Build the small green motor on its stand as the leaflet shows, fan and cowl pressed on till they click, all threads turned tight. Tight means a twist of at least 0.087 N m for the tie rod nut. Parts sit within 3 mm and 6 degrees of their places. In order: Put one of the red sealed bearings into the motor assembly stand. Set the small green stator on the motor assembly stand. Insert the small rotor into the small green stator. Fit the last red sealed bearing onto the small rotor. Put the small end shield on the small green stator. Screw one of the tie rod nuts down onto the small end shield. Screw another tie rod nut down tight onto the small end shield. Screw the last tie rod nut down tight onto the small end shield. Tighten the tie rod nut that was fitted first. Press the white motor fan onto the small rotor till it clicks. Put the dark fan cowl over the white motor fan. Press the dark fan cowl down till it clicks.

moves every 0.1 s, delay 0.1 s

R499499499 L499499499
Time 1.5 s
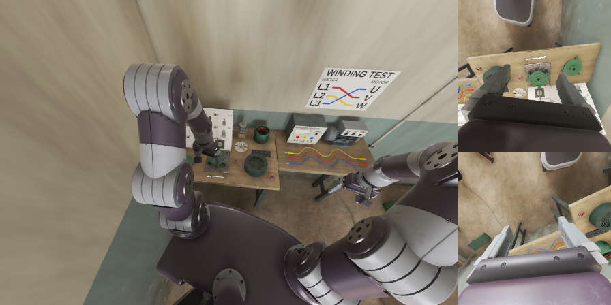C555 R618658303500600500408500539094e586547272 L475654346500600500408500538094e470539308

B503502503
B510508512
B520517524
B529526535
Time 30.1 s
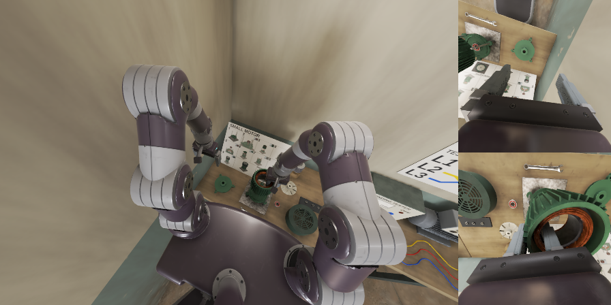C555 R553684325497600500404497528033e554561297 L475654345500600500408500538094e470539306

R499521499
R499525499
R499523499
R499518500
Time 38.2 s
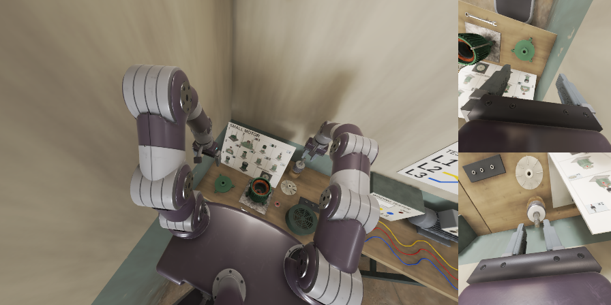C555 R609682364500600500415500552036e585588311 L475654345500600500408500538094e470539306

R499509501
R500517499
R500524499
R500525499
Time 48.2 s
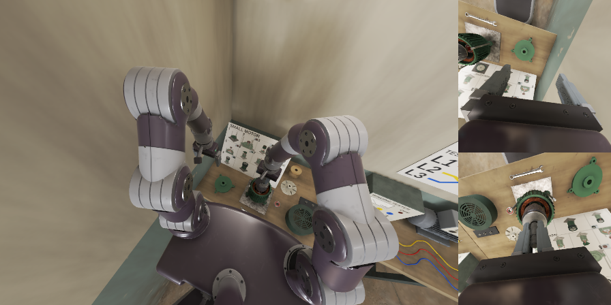C555 R543675327500600500414500551014e547556295 L475655345500600500408500538094e470540306

hold
hold
hold
hold
hold
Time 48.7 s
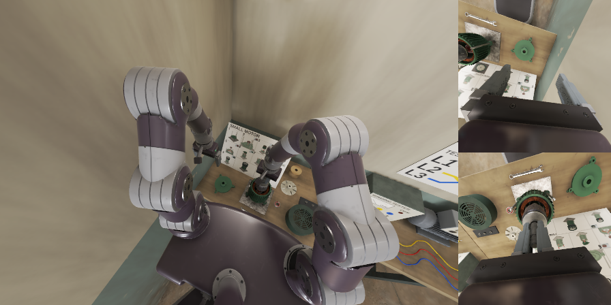C555 R543675327500600500414500551014e547556295 L475655345500600500408500538094e470540306

R501495499
hold
hold
hold
R500497499
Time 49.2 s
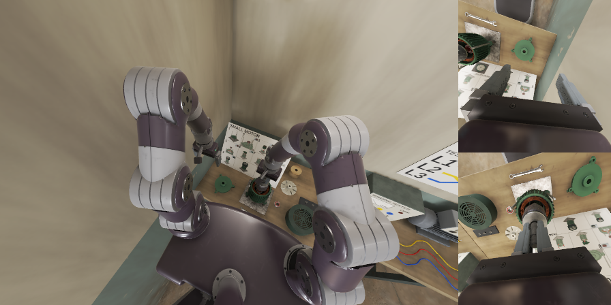C555 R543675327500600500414500551014e547556295 L475655345500600500408500538094e470540306

R500499499
R500500499
R500500499
R500501498
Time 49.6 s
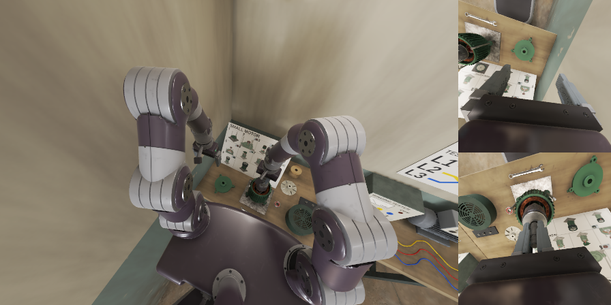C555 R543677328500600500414500551014e547557296 L475655345500600500408500538094e470540306

R500501498
R500501498
R500501498
R500501498
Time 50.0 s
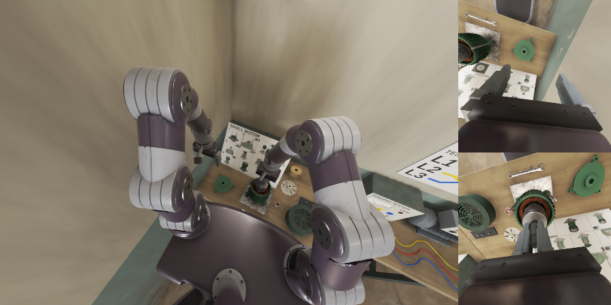C555 R543679328500600500414500551014e547559297 L475655345500600500408500538094e470540306

R500500499
R500500499
R500501498
R500501498
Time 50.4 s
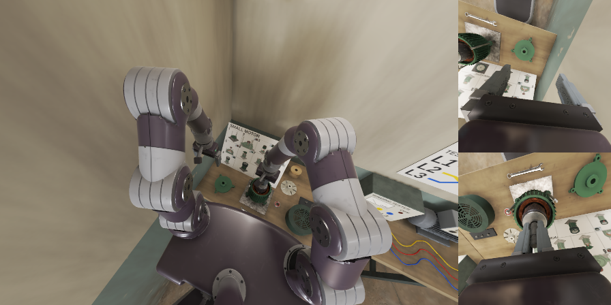C555 R543682328500600500414500551014e546560298 L475655345500600500408500538094e470540306

R500500499
R500500499
R501501498
R501501498
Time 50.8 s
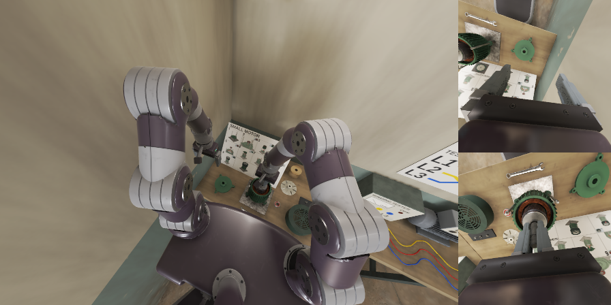C555 R543684328500600500414500551014e546562300 L475655345500600500408500538094e470540306

R500501499
R500501499
R500500499
R500495498
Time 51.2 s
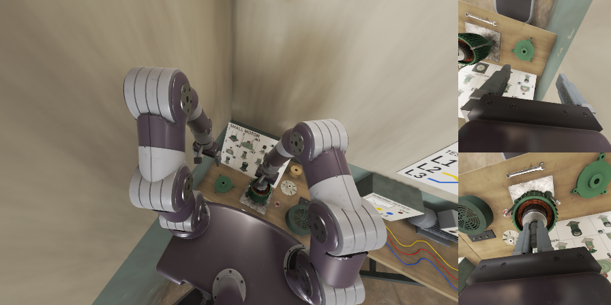C555 R543686328500600500414500551014e546564301 L475655345500600500408500538094e470540306

hold
hold
hold
hold
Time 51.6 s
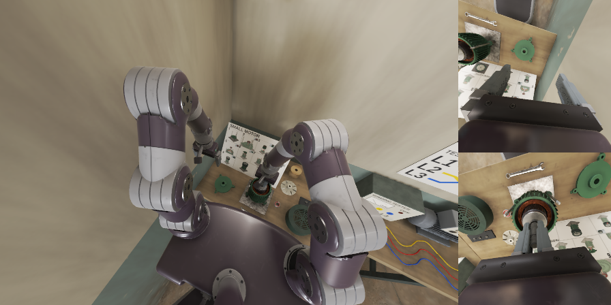C555 R543686327500600500414500551014e546564300 L475655345500600500408500538094e470540306

hold
R500490499
R501484499
R501478499
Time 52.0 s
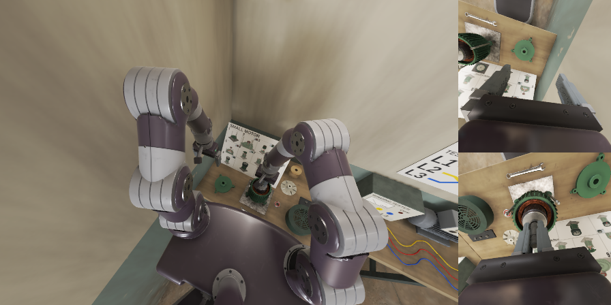C555 R543684328500600500414500551014e546563300 L475655345500600500408500538094e470540306

R500476498
R500477499
R500482499
R500489499
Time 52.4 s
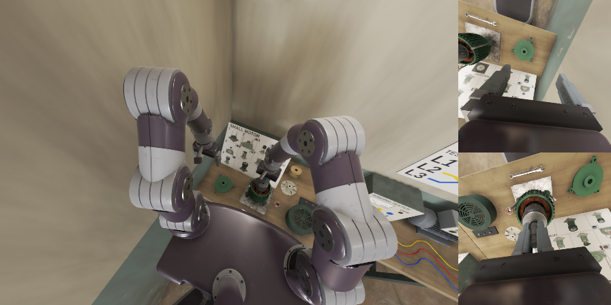C555 R543676328500600500414500551014e547557296 L475655345500600500408500538094e470540306

R500494499
hold
hold
hold
hold
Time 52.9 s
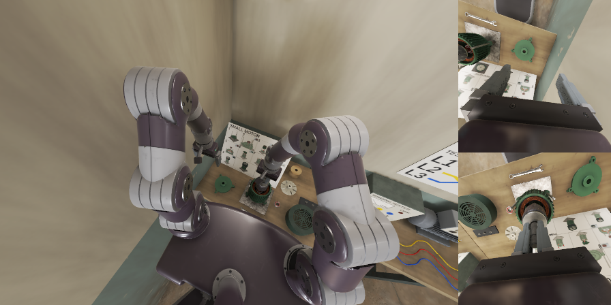C555 R543675328500600500414500551014e547556295 L475655345500600500408500538094e470540306

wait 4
R500497498
R500499498
R500500498
R500500499
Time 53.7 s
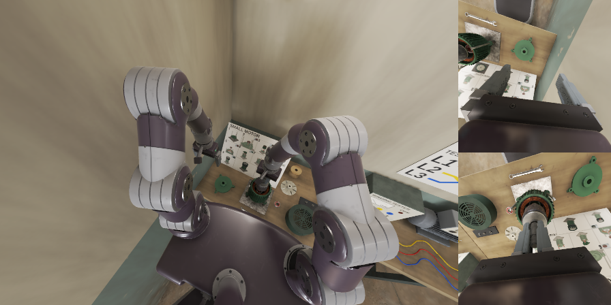C555 R543676327500600500414500551014e547557295 L475655345500600500408500538094e470540306

R500501499
R500501498
R500501498
R500500498
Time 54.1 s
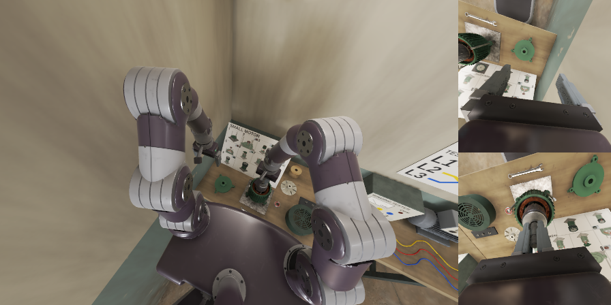C555 R543678328500600500414500551014e547558296 L475655345500600500408500538094e470540306

R500500498
R500501499
R500501499
R500501499
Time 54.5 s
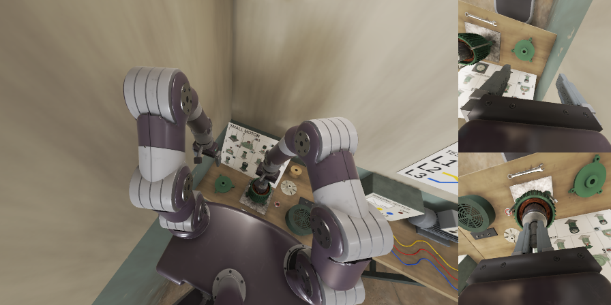C555 R543681328500600500414500551014e546560298 L475655345500600500408500538094e470540306

R500501498
R500500498
R500500498
R500500499
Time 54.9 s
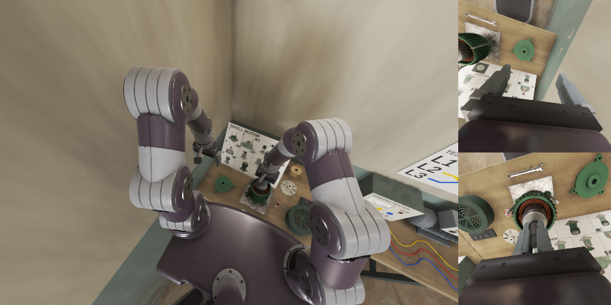C555 R543683327500600500414500551014e546562299 L475655345500600500408500538094e470540306

R501501499
R501501498
R500501498
R500500499
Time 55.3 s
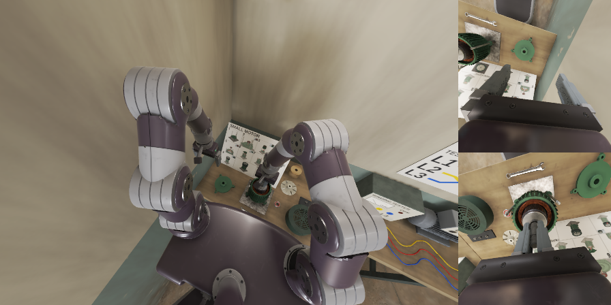C555 R543686327500600500414500551014e546564301 L475655345500600500408500538094e470540306

R500495498
hold
hold
hold
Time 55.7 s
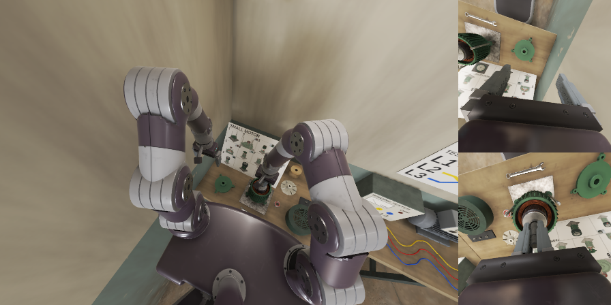C555 R543686327500600500414500551014e546564301 L475655345500600500408500538094e470540306

R500495499
hold
hold
R500491499
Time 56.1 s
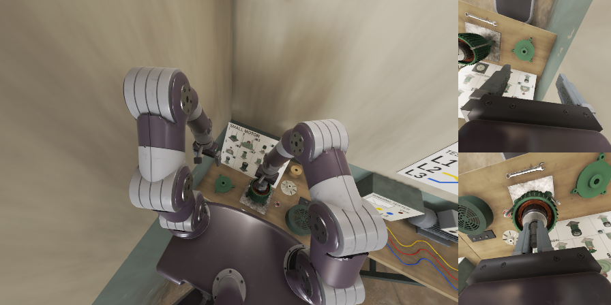C555 R543686328500600500414500551014e546564301 L475655345500600500408500538094e470540306

R500485499
R500479498
R500476498
R500477499
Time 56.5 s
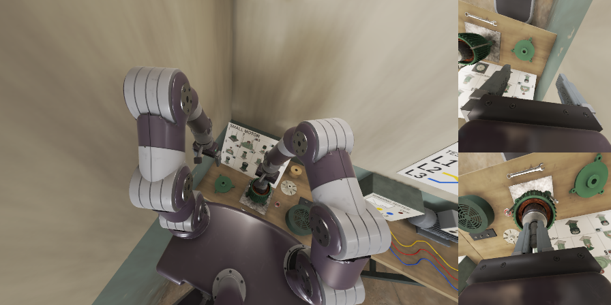C555 R543681327500600500414500551014e546560298 L475655345500600500408500538094e470540306

R500481499
R501488498
hold
hold
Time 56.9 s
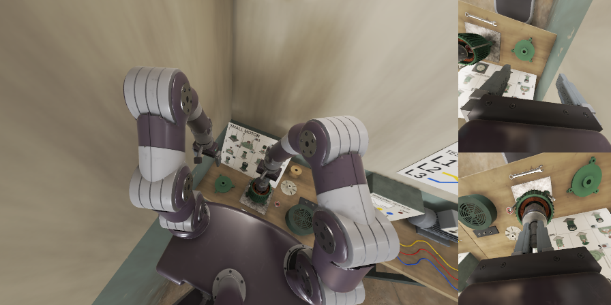C555 R543675328500600500414500551014e547556295 L475655345500600500408500538094e470540306

R500495499
hold
hold
hold
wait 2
